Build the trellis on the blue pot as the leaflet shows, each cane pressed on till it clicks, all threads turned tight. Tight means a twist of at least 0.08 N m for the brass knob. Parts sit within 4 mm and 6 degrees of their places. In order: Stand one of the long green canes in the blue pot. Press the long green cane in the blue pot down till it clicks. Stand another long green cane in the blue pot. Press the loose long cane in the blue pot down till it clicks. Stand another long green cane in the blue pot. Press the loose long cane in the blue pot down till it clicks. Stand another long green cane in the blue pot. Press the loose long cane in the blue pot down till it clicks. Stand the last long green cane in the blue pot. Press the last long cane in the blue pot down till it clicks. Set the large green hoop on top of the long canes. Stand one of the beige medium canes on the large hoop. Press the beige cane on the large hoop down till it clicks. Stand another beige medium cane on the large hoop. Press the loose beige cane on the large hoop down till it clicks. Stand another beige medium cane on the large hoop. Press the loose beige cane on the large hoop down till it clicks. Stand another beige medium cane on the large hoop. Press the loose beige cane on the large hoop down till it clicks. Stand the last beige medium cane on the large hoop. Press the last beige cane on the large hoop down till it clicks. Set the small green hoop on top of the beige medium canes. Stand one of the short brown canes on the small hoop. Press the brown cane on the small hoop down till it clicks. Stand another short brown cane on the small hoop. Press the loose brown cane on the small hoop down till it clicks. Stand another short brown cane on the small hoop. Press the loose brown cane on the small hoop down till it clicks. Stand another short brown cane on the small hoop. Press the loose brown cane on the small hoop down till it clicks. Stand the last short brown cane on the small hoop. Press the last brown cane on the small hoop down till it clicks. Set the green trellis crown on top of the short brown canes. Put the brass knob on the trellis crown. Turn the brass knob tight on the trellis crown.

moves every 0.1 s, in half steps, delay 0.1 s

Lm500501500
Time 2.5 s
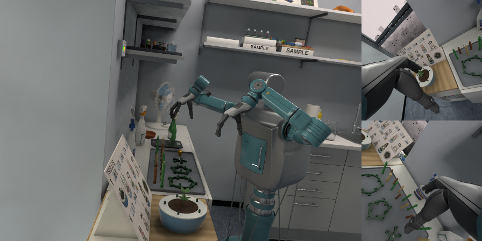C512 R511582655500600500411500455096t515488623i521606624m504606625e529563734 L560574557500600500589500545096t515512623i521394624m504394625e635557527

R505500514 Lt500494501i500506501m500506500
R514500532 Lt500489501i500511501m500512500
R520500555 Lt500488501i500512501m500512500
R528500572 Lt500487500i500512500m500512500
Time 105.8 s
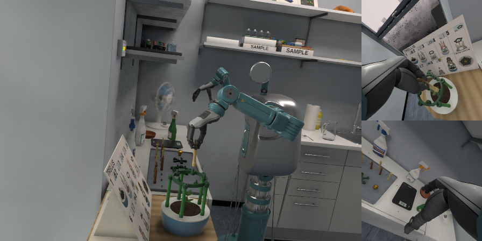C512 R544569749500600500400500508096t515488623i521606624m504606625e598562799 L523581517501600503584498554003t516462625i521442625m504446623e612557534

L503510500498500507500
L504514499
L503518500500500503500
L500518500
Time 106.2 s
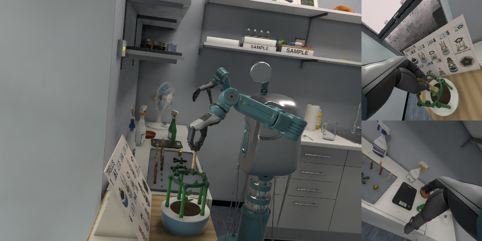C512 R544569749500600500400500508096t515488623i521606624m504606625e598562799 L523583517497600502584501554003t516462625i521442625m504446623e615556534

L500516500
hold
hold
hold
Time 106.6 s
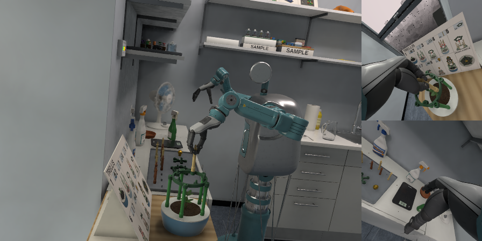C512 R544569749500600500400500508096t515488623i521606624m504606625e598562799 L523586517497600502584502554003t516462625i521442625m504446623e616556534

Lt499499500i500502500m500503499
L500498500t499500500i500501500m500501500
Lt500501500i500499500m500499500
L498496501i500498500m500498500
Lt500501500i500497500m500497500
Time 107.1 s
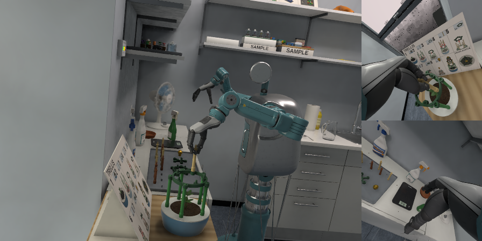C512 R544569749500600500400500508096t515488623i521606624m504606625e598562799 L523586517497600502584502554006t515464625i521442626m504445624e616556534

L500496500t500502500i500496500m500497500
L500496500t500506499i500495499m500493500
L500494500t500505499i500497500m500495501
L500488500496500501500i499500500m500497501
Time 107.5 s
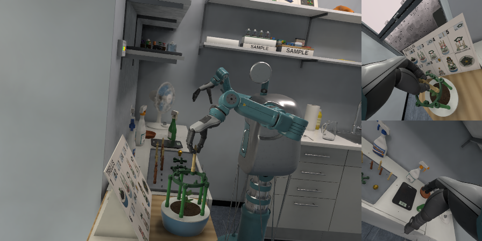C512 R544569749500600500400500508096t515488623i521606624m504606625e598562799 L523585517497600502584502554014t516467625i521437625m504439624e616556534

L497482500493500500500i500501500
L497482500493500500500i500501500
L499484498
L500490500
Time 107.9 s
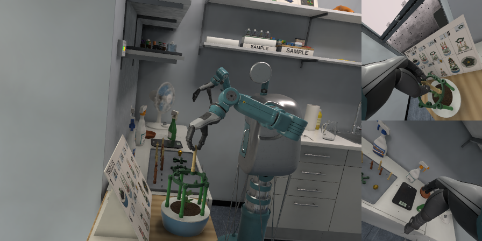C512 R544569749500600500400500508096t515488623i521606624m504606625e598562799 L523582517496600498584504554017t515469624i521437625m504438625e615556534

hold
L500500500
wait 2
Lt500496500i500505500m500504500
hold
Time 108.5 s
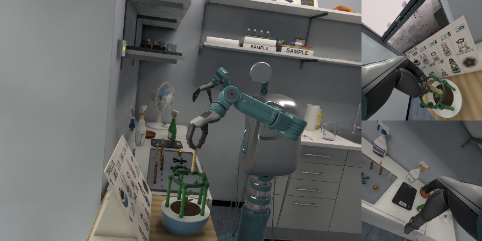C512 R544569749500600500400500508096t515488623i521606624m504606625e598562799 L523581517496600498584504554016t515469624i521438625m504438625e615556534

Lt500496500i500505500m500504500
Lt500496500i500505500m500504500
Lt499496500i500505500m500504500
Lt499496500i500506500m500504500
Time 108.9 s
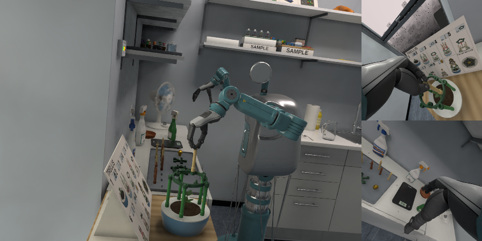C512 R544569749500600500400500508096t515488623i521606624m504606625e598562799 L523581517497600498584504554004t515464624i521445626m504444625e615556534

Lt500496500i500505500m500504500
Lm500504500
Lt500498499i500503499m500500499
Lt500496498i499503498
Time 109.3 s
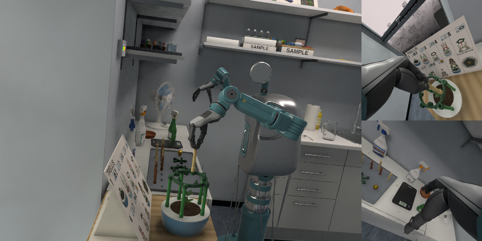C512 R544569749500600500400500508096t515488623i521606624m504606625e598562799 L523581517496600498584504554000t515462625i521448626m504447625e615556534

Lt500494498i499504498m500501499
L500502500i500503499m500503500
L500508500
L500516500
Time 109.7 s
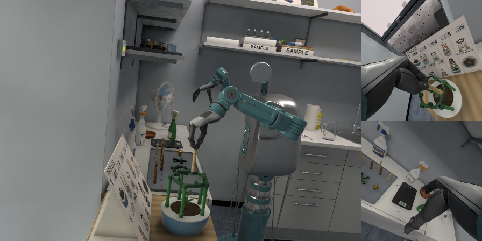C512 R544569749500600500400500508096t515488623i521606624m504606625e598562799 L523581517496600498584504554000t515461624i521449625m504446625e615556534

L500522500
L502526499
L500532497
L499536498
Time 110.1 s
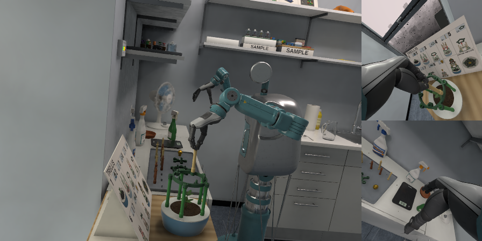C512 R544569749500600500400500508096t515488623i521606624m504606625e598562799 L523582517495600497584506554000t515461624i522450625m504447624e616556534

L499536498
L500536500
L500530497
L499520496
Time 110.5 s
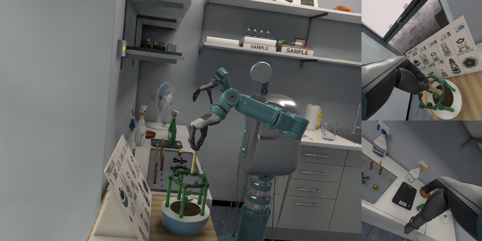C512 R544569750500600500400500508096t515488623i521606624m504606625e598562799 L523583517494600497584506554000t516462624i522451625m504448623e616556534

L498510497
L499500498
L500498497
L500498497
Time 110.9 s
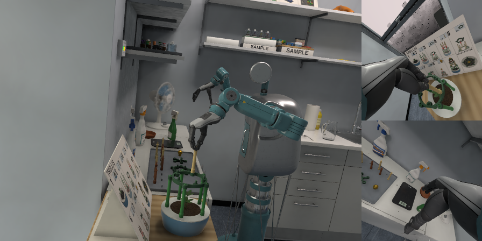C512 R544569749500600500400500508096t515488623i521606624m504606625e598562799 L523582517496600498584504554000t516462624i522451625m504448625e615556534

hold
L499500498t500495499i499503499
hold
Lt500496499i499502499
Lt500499500i500501500
L499500498t500501500i501499500m500499500
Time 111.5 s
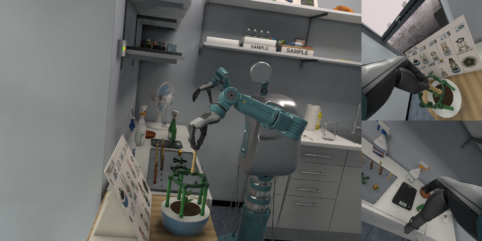C512 R544569749500600500400500508096t515488623i521606624m504606625e598562799 L523582517496600498584504554000t516462625i521451625m504448625e615556534

L499498498i501498500m500498500
L500498500t500502500i500498500m500497500
L500496500t500502499i500494501m500497500
Lt500505499i501487501m500494500
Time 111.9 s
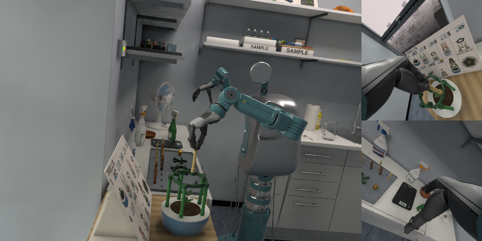C512 R544569749500600500400500508096t515488623i521606624m504606625e598562799 L523581517497600498584504554002t515465625i521452625m504445625e615556534

L500498500t500509499i501479500m500491500
L500498500t500507500i500483500m500492500
L500494500t500503500i499493499
L500492503t500499500
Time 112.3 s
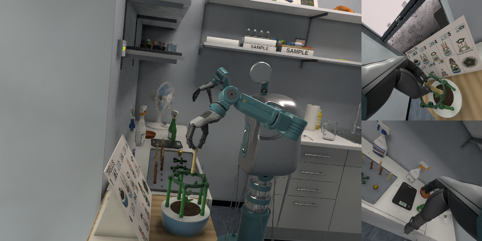C512 R544569749500600500400500508096t515488623i521606624m504606625e598562799 L523581517497600498584504554023t515472624i522433626m504437625e615556534

L495486514
L488484531500502500500i500501500
L478500558500506500500
L470522581500510500500
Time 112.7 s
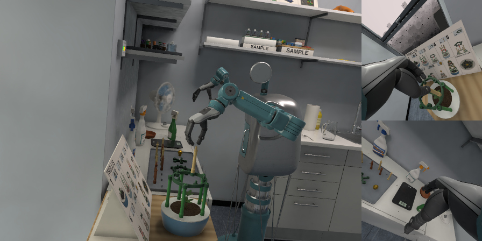C512 R544569749500600500400500508096t515488623i521606624m504606625e598562799 L520578523496600498585504553021t515471624i521435625m504436625e612556534

L466536592502514499500
L464538593502516499500
L465536595500516500500
L465536595500516500500
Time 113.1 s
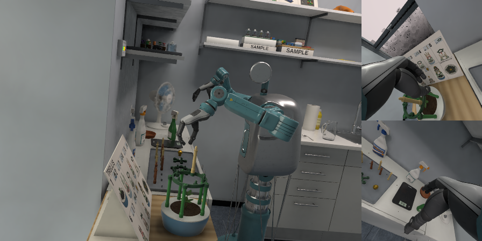C512 R544569749500600500400500508096t515488623i521606624m504606625e598562799 L514585541497600498589504545021t515471624i521435625m504436625e607557535

L465536595500518500500
L467538594500520500500
L467538594500520500500e451514514
L465536595502520499500e446512517
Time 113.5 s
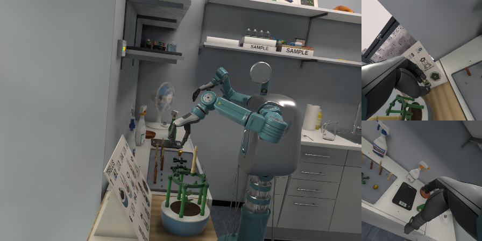C512 R544569749500600500400500508096t515488623i521606624m504606625e598562799 L506594563497600498595504530021t515471624i521435625m504436625e594562537

L463534594501520502500
L464538593501520502500
L467538594500520500500
L467536594500520500500
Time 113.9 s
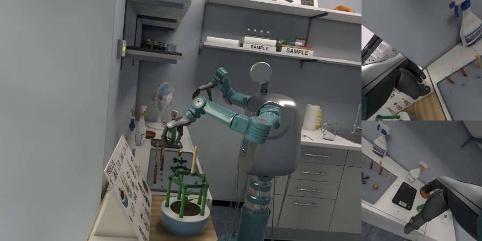C512 R544569749500600500400500508096t515488623i521606624m504606625e598562799 L499601581496600499598504518021t515471624i521435625m504436625e585565541

L465536595500518500500
L465536595500518500500
L464536593500516500500
L464536593501516502500
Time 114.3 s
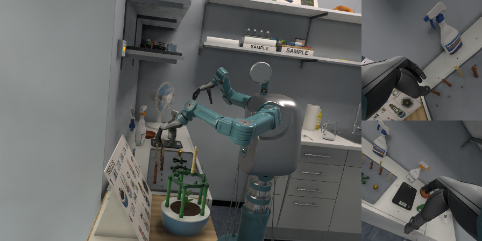C512 R544569749500600500400500508096t515488623i521606624m504606625e598562799 L491609603497600499600503503021t515471624i521435625m504436625e568572553

L467534591501514502500e449518555
L470532584500510500500e453514554
L475526568501508502500
L482520550501506502500
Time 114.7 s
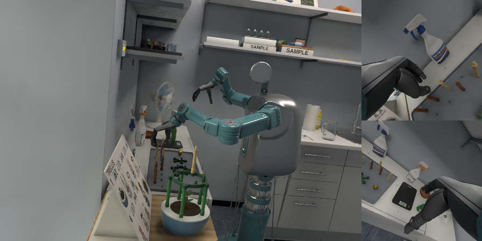C512 R544569749500600500400500508096t515488623i521606624m504606625e598562799 L485615619497600500600503495021t515471624i521435625m504436625e560574562

L492510526
L497502510
hold
hold
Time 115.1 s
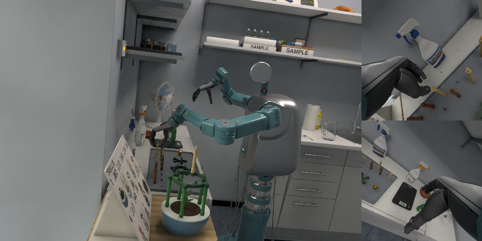C512 R544569749500600500400500508096t515488623i521606624m504606625e598562799 L483617625496600500600504493021t515471624i521435625m504436625e557576567

hold
L500532497
L500562497499500498500
L500574497
L500566500
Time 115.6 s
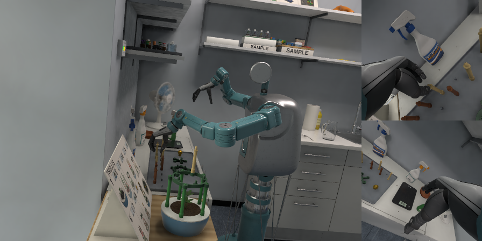C512 R544569749500600500400500508096t515488623i521606624m504606625e598562799 L483627624497600500600503493021t515471624i521435625m504436625e558581567

L500548500
L500528500
L501512502
hold
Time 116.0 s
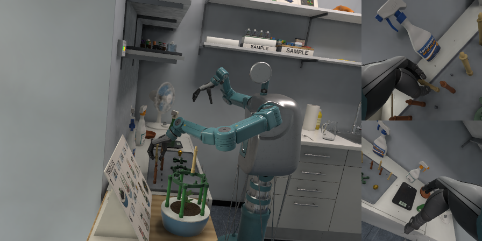C512 R544569749500600500400500508096t515488623i521606624m504606625e598562799 L483635624497600500600503493021t515471624i521435625m504436625e558584568

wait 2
Lt499497501i501503500m500504500
hold
Lt500496501i501503500m500504500
Lt501494500i500503500m500504499
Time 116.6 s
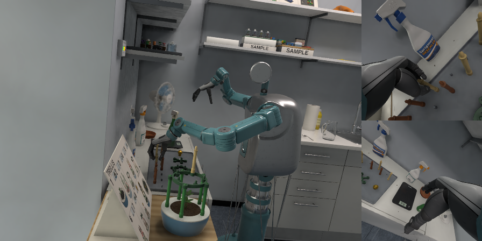C512 R544569749500600500400500508096t515488623i521606624m504606625e598562799 L483635624497600500600503493016t515469625i522437625m504439625e558584568

Lt501493499i500503500m500505499
Lt501494499i500503500m500505499
Li500503500m500505499
Lt500495499i499504499m501505498
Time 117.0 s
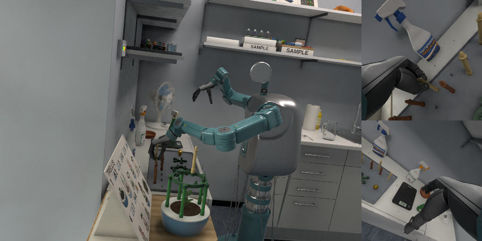C512 R544569749500600500400500508096t515488623i521606624m504606625e598562799 L483635624497600500600503493006t516463625i522440625m504443624e558584568

Lt500493498i499504499m501506497
Lt500491498i499505499m501506497
Lt499490497m500506497
Lt499490497
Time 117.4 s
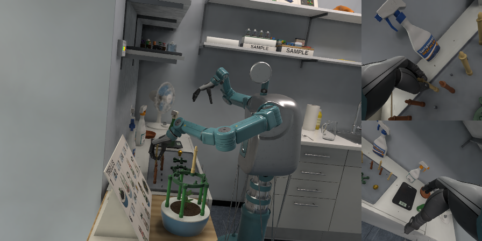C512 R544569749500600500400500508096t515488623i521606624m504606625e598562799 L483635624497600500600503493003t516462625i521442626m505447623e558584568

Lt498490497i499505498m500506497
L499486498
L499460498e496476495
L502436489500498500500
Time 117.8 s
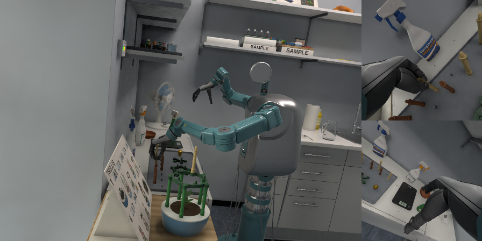C512 R544569749500600500400500508096t515488623i521606624m504606625e598562799 L483634624497600500600503493003t515462625i521442625m504447623e558584568

L507420472502496499500
L512422449502492499500
L517434425500490500500
L521450410500488500500
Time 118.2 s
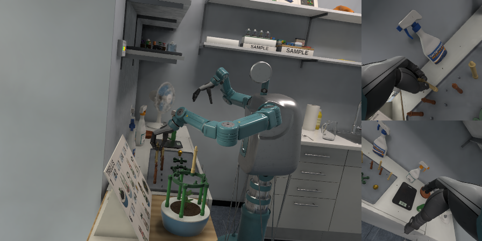C512 R544569749500600500400500508096t515488623i521606624m504606625e598562799 L485617616497600500600503497003t515462625i521442625m504447623e562575560

L522460405502486499500
L522464402502484499500
L522464402500482497500e550470453
L522466402499482498500
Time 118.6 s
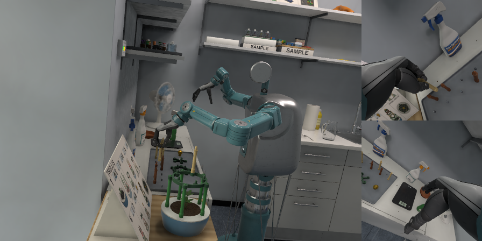C512 R544569749500600500400500508096t515488623i521606624m504606625e598562799 L489609599496600501600503507003t515462625i521442625m504447623e570571551

L521464400500480500500
L521464400502480499500
L524464401502480499500
L524466401500480500500
